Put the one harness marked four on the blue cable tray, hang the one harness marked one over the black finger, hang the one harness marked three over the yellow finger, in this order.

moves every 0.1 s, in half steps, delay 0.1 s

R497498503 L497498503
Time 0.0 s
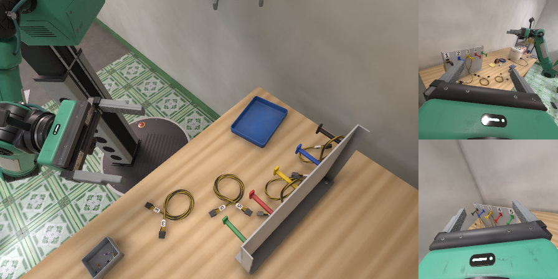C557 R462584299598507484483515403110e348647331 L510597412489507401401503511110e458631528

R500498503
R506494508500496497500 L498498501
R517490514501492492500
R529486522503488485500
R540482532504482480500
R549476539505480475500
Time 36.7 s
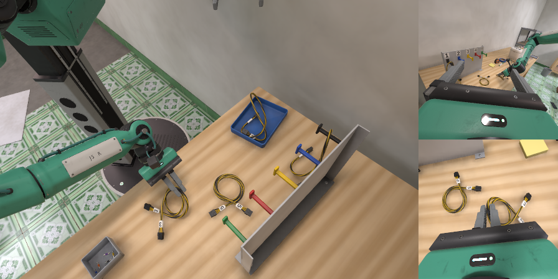C557 R462673313547574452428500430009e381591277 L510597412489507401401503511110e458631528

R498412491497486500500
R505410493496480501500
R515412495494476502500
R534418500494472502500
R549432505494468502500
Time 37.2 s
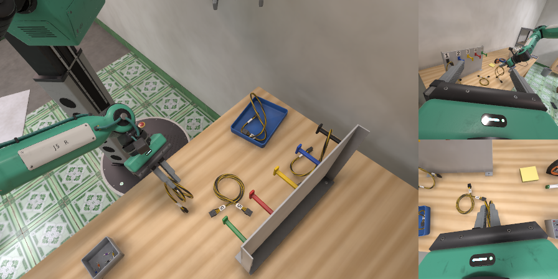C557 R464652311553573458441496419009e375577274 L510597412489507401401503511110e458631528

R563444512493464501500
R570458517493464501500
R574468519493464501500
R574472519493464501500
R575472520493464501500
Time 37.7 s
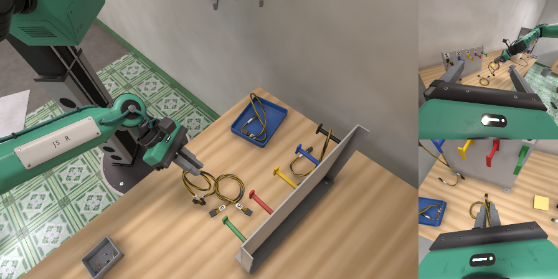C557 R483639314563572472470490405010e377575274 L510597412489507401401503511110e458631528

R573472522493464501500
R573472522493462501500e541510505
R573474522494464502500e546506505
R573472522494464502500
R571474521493464501500
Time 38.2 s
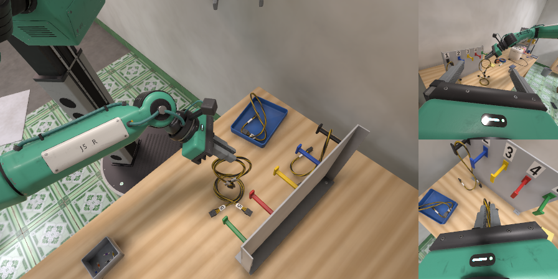C557 R506632320568572491506483402010e390579275 L510597412489507401401503511110e458631528

R565474518493468501500
R553478516494474500500
R528486511497486500500
hold
R497496503499498498500
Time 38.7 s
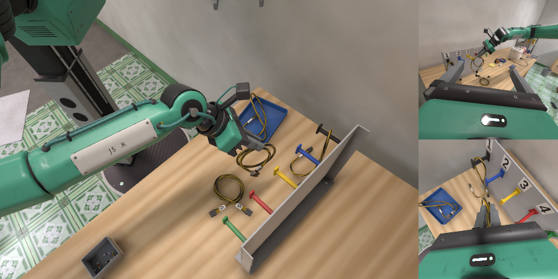C557 R517628323569573501523480405010e398580277 L510597412489507401401503511110e458631528

hold
R498498501
hold
hold
hold
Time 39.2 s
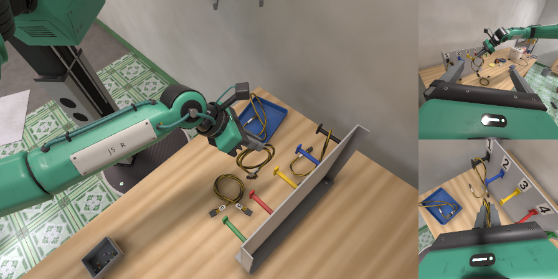C557 R517628322569572502524479405010e398580277 L510597412489507401401503511110e458631528

hold
hold
hold
hold
hold
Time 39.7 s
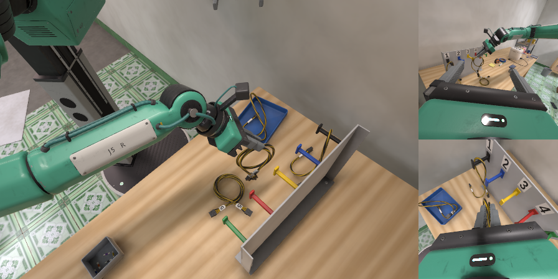C557 R517628322569572502524479405010e398580277 L510597412489507401401503511110e458631528

hold
R509498489498498501500
R523498478
R534500469
R537500463
R539498459497498500500
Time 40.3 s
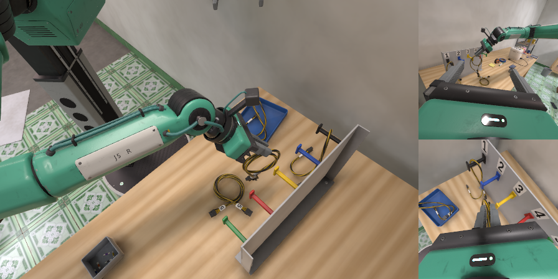C557 R523629316568573502524479405010e401581278 L510597412489507401401503511110e458631528

R536500459
R530506461
R521512466
R506520474
R494526484
